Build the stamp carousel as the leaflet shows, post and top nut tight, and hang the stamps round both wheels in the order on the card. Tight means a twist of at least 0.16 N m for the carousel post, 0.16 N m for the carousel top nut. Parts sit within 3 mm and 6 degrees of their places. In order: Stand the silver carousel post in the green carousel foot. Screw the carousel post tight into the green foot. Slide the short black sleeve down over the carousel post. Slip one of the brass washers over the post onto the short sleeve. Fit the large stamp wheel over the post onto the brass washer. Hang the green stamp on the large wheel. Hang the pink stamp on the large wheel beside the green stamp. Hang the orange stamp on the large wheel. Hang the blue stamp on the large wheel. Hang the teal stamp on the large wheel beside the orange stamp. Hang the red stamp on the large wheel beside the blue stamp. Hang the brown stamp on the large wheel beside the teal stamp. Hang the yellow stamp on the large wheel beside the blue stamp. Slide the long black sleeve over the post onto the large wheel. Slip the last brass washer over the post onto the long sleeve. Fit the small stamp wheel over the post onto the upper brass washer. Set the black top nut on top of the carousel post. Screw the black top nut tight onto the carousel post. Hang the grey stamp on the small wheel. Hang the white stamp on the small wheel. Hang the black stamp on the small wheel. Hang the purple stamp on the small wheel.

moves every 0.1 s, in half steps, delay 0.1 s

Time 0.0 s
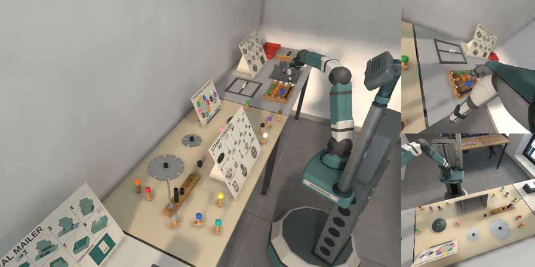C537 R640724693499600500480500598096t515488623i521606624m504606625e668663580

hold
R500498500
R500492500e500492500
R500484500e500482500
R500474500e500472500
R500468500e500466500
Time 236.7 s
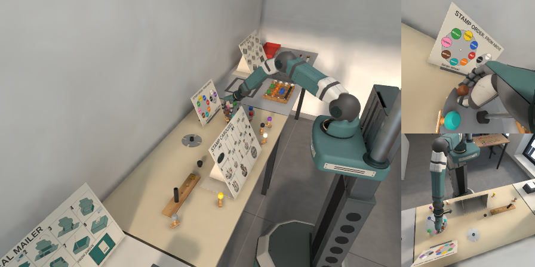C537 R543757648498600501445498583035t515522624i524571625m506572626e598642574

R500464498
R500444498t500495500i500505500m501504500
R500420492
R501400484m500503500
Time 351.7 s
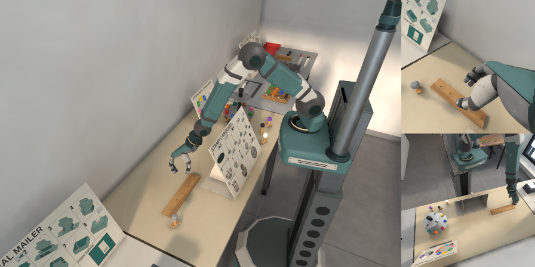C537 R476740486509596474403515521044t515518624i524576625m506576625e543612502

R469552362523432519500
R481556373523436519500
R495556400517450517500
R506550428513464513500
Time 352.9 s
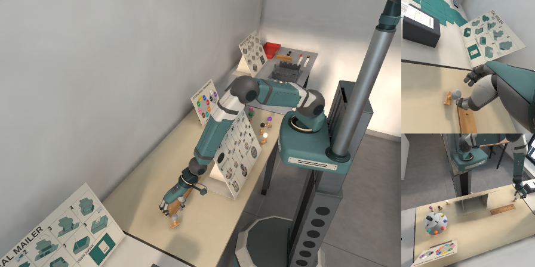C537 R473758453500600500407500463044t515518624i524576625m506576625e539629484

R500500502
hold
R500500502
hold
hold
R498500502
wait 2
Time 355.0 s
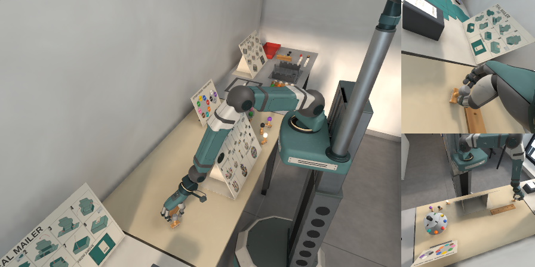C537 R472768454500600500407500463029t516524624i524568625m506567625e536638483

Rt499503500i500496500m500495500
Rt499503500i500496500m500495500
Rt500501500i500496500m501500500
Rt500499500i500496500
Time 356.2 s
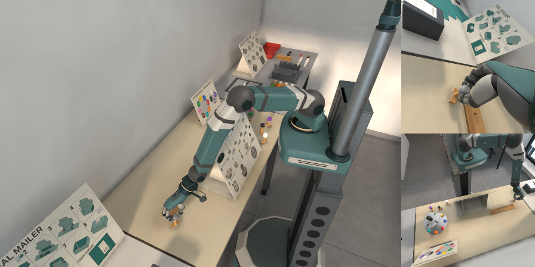C537 R472768454500600500407500463021t516527624i524563625m507563626e536638483

hold
R500492500t500508498
R500482500
R500466502
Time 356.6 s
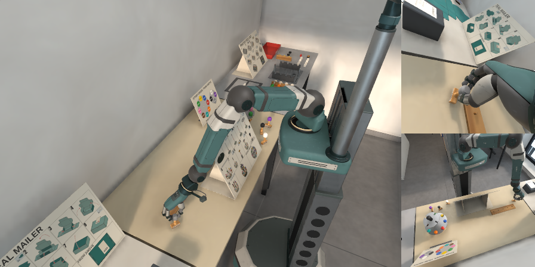C537 R472767453500600500407500463020t516527624i524563625m506562625e536636483

R502450504
R503428516500502500500
R508414530500506500500
R515410557500510500500
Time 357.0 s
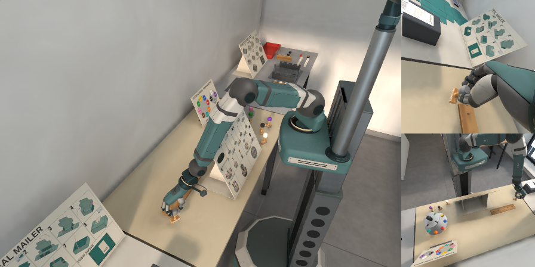C537 R473756456500600500407500464020t516527624i524563625m506562625e540624486

R522414579500512500500t499509498i499496499m500494498
R529424604500518498500
R532436618500522498500
R533450628500524498500
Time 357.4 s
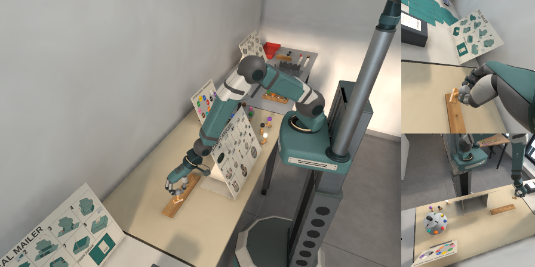C537 R478739472500600499403500474020t515527624i523562625m506562625e547608497

R535460634502524498500
R537468638502526498500
R537472640500530500500
R539478642500532500500
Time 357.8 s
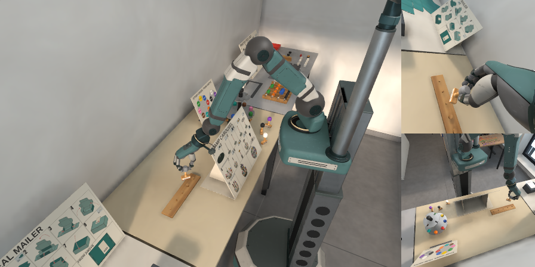C537 R485731499500600500400500491020t515527624i523562625m506562625e554598510

R538480644502532498500
R538484644502532498500
R540486644502534498500
R542488646502534500500
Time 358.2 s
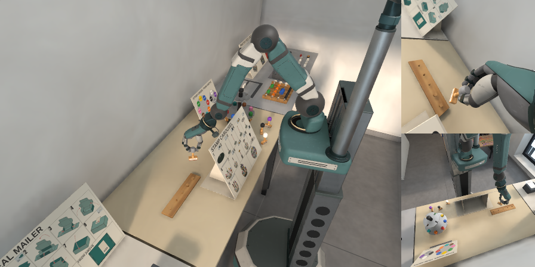C537 R493727526500600499401500514020t515527624i523562625m506562625e559594523

R542488646502534500500
R542492646502536498500
R544494647500536498500
R546494647502534500500
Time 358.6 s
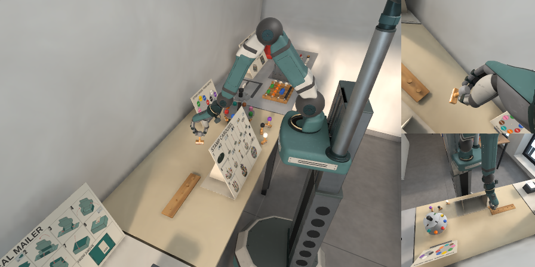C537 R501724554500600499407500538020t515527624i523562625m506562625e565592534

R546494645502534500500
R548496645502534500500
R548498647502532498500
R550500645502530498500
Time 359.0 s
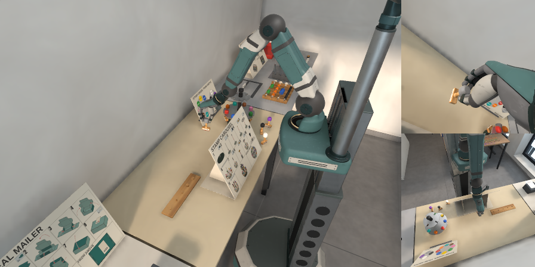C537 R510723581500600499419500558020t515527624i523562625m506562625e570593546

R553500643500530500500
R553500641502530500500
R555502641502528500500
R559504641502528500500
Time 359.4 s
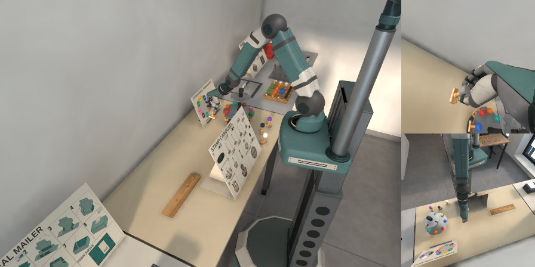C537 R519723609500600500432500574020t515527624i523562625m506562625e574597557

R563504638500526500500
R565504626500524500500
R566504610502522500500
R562506579502516500500
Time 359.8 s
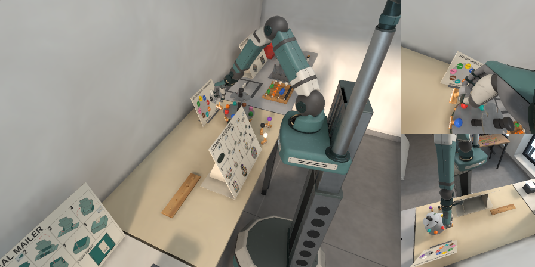C537 R531724634500600499447501585020t515527624i523562625m506562625e579602567

R553506549502512500500
R537502524502508500500
R522502507
R510500501
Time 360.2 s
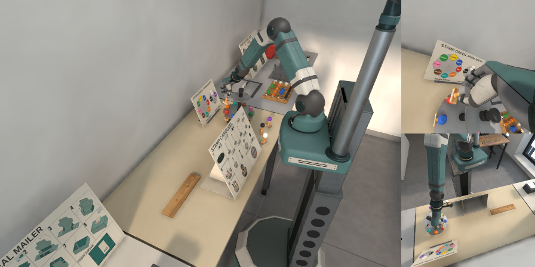C537 R540725643500600500454500589020t515527624i523562625m506562625e582604570

hold
hold
hold
hold
R508506504500502500500
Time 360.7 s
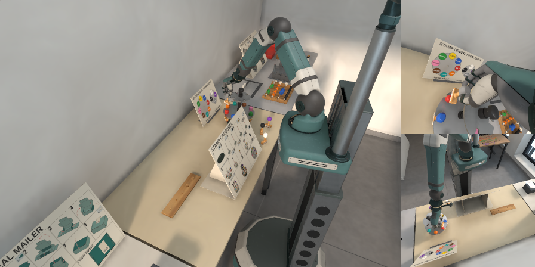C537 R540725643500600500454500589020t515527624i523562625m506562625e583603570

R516512507
R527516513500504498500
R535514516500506498500
R537508518500508500500
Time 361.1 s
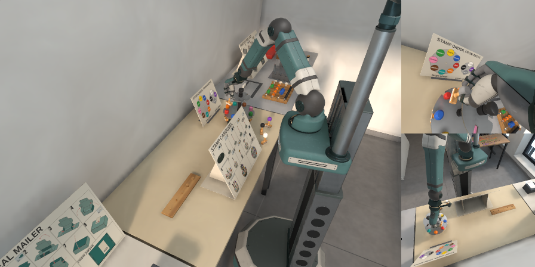C537 R545727646501600500456500590020t515527624i523562625m506562625e584605573

R537502516500508500500
R531500514500506500500
R528500509500506500500
R520504501
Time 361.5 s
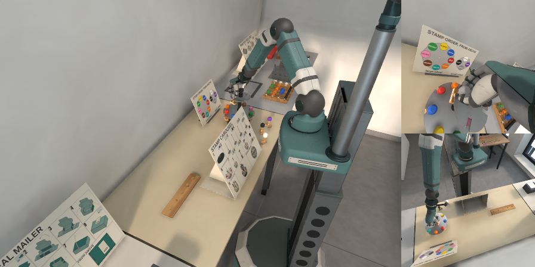C537 R552728648500600500461500592020t515527624i523562625m506562625e587605574

R514506495
R508508492
R506508496
hold
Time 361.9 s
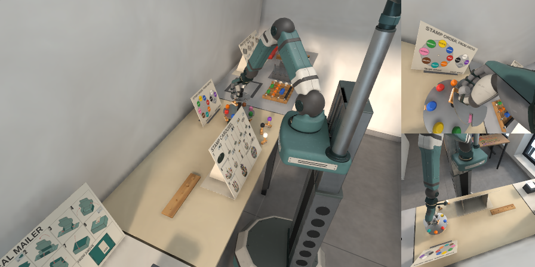C537 R553729647500600500461500592020t515527624i523562625m506562626e587605574

R502502502500500500500
hold
hold
hold
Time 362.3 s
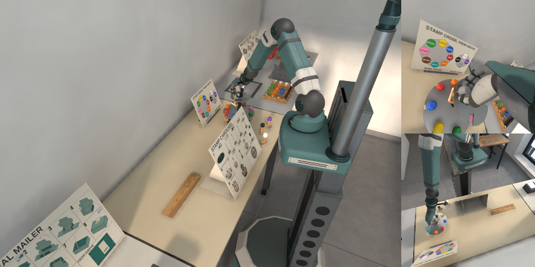C537 R554729647500600500461500592020t515527624i523562625m506562626e587605574

Rt499505499i500498500m500497499
Rt499500500i500499500m500500501
Rt500498500i500502500m500502500
Rt500496500i500504500m500504500
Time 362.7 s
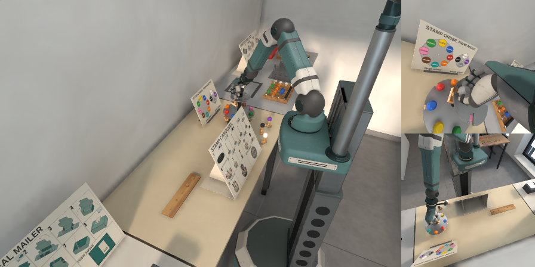C537 R554729647500600500462500592022t515526625i524563625m506563626e587605574

Rt500494500i500509500m500510499
R500500498m500508499
Rt501499500
Rm500501500
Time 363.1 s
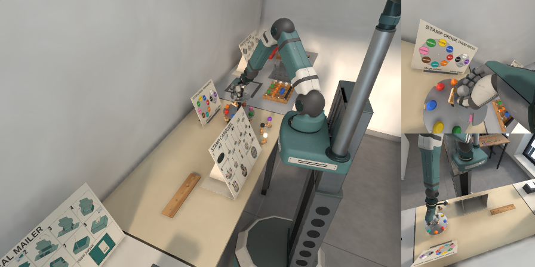C537 R554730647501600500462500592036t515521624i524571625m506572625e587605574

hold
hold
R500492500
R500484500
R500468498
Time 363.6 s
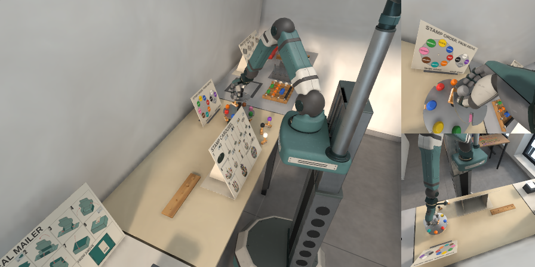C537 R554728647501600500461500592035t515522624i524572625m506572625e588604574

R502456494t500495500i500505500m500504500
R511446483500502502500
R524446467500506504500
R543462446498512506500i500501500
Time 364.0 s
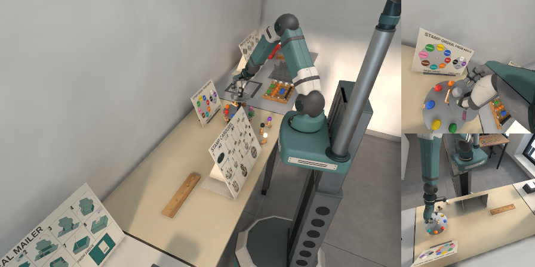C537 R556718644499600501463499593044t515518624i524576625m506576625e591597567

R560486429497520510500
R574516418497528514500
R583542414497532516500
R586566418497536516500
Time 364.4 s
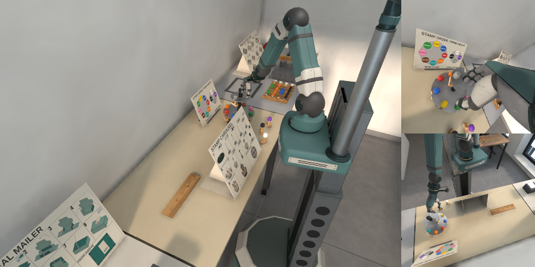C537 R569720628490600500481498598044t515517624i524577625m506576625e597591561

R588580423497538518500
R588590429499540518500
R584594432499540518500
R584598434501542518500
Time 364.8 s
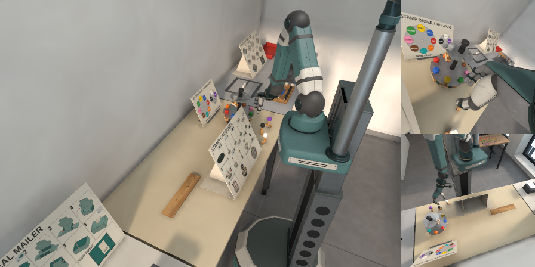C537 R586737613478597504509498600044t515517624i524577625m506576625e600600573

R581598438501542518500
R573590446501540516500
R563576453501534514500
R544554466502524508500
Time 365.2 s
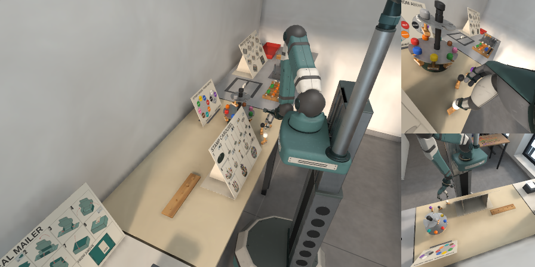C537 R600755602468594513536500593044t515517624i524577625m506576625e608622590

R529536478502516504500
R515518491
R506506496
R502500500500500500500
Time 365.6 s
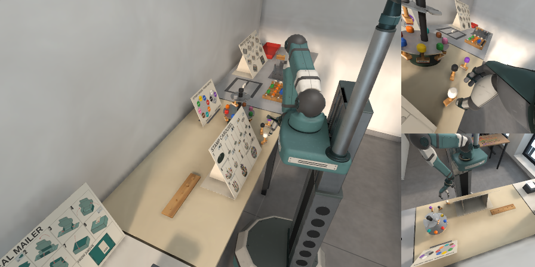C537 R603760599467593515543500591044t515517624i524577625m506576625e611629593

hold
hold
R498504502
R492512504500498500500
R484522507500494500500
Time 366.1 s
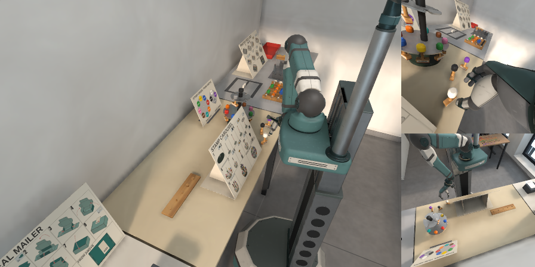C537 R603761599467593515542500591044t515517624i524577625m506576625e611630594

R478528509500492500500
R476530509500492500500
R478526507500492500500t500506500i500495500m500495500
R484518505
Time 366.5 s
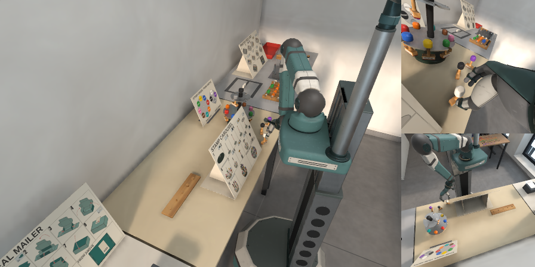C537 R598767601466593514537500593042t515518624i524575625m506575625e607636596

R490512503i500495500m500495500
R496506502500498500500t500505500i500495500m500495500
Rt500504500i500495500m500495500
Rt500504500i500495500m500495500
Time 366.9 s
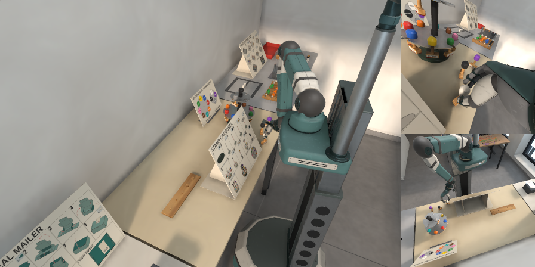C537 R597768602466593513536500593029t515525625i524568625m506568625e605637596

Rt500505500i500495500m500495500
Rt500505500i500495500m500495500
Rt499500500i500495500m500497500
Rt500504499i500499499m500498499
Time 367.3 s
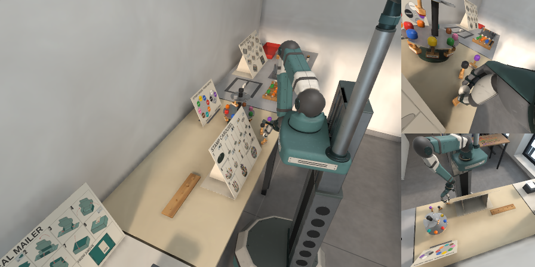C537 R597768602466593513536500593022t515527625i524564626m506564626e605637596

Rt500508498i499498499m500497498
Rt501513497i499497499m500496498
Ri499496499
Ri499494498m500494498
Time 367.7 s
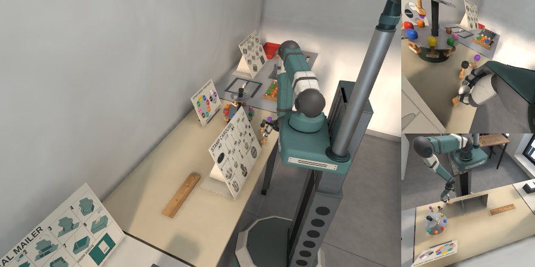C537 R597768601466593513536500593021t516529624i524564625m506564625e605637596

hold
hold
R500492500
R500480500
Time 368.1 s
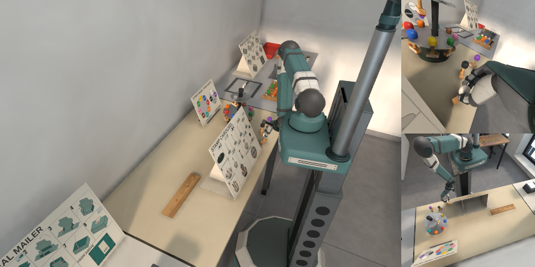C537 R597768602466593513536500593020t516528625i524564625m506564625e605637596

R500462502
R500444506
R499426520
R498414540
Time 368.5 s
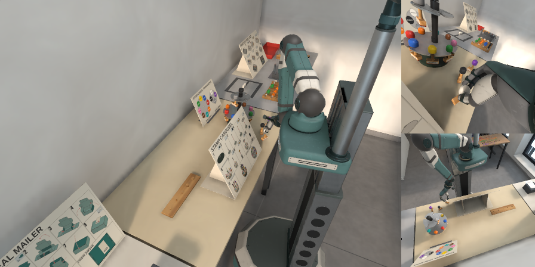C537 R597757603466593513536500593020t516528625i524564625m506564625e606624591

R496406570500502500500
R495406594
R492414614
R489424626500500500500
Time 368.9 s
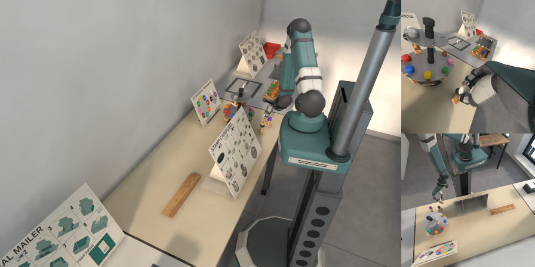C537 R596739621466593513536500593020t516528625i524564625m506564625e607603577

R485434633
R479442635500498500500
R469454633500496500500
R459464628500494500500
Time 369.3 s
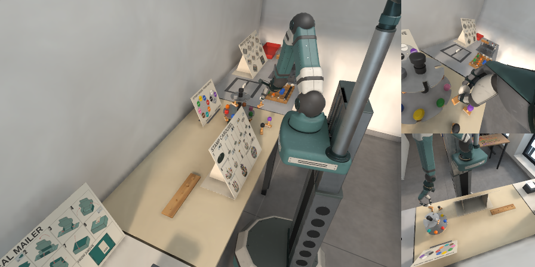C537 R591727648466593512535501594020t516528625i524564625m506563625e606600574

R452480610502492500500
R453492586502492500500
R461500554502494500500i500496499m500495498
R474504529502496500500
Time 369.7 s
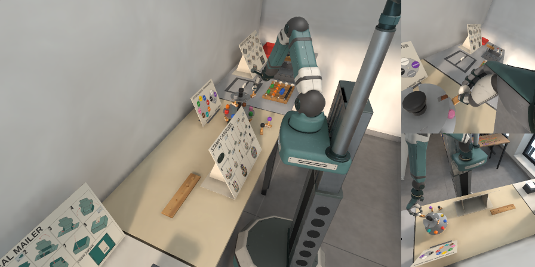C537 R582724666465593510530501595020t516528625i524564625m506564625e603606579

R487504509
hold
hold
hold
hold
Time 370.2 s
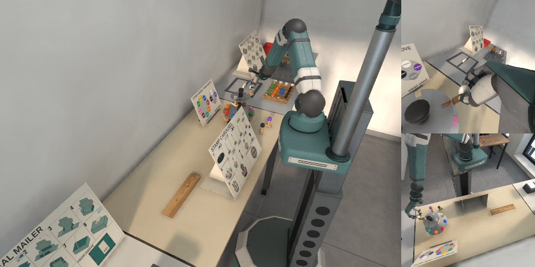C537 R581725668465593511529500596020t516528625i524564625m507564625e602607580

hold
hold
hold
R502500500
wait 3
R494504496498498498500
R489510489498494496500
R479514483498490496500
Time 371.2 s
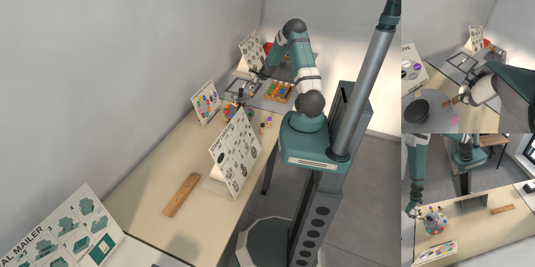C537 R580726667466594509528500596020t516528625i524564625m507564625e602608580

R473514479498490496500
R471510478498490496500
R473504479500492498500
R475500481500494500500
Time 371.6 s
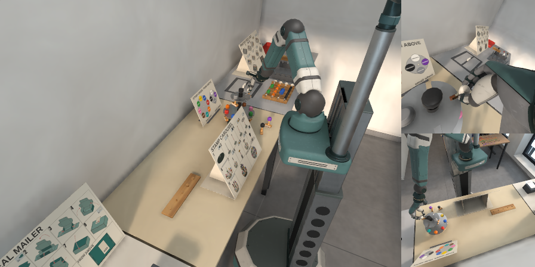C537 R575728663468595507521500598020t516528625i524564625m507564625e599608580

R477500481500496500500
R485498481
R495498476500498500500
R502500468
